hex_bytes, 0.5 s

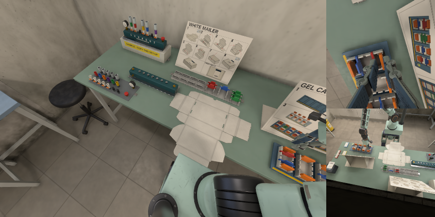R 618 588 160, 0 100 -1, 52 1 85, 15. Base. Camera 703, 0 86 51, 100 0 0

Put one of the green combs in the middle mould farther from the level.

D899F38007FE7EE7E3E41800800800
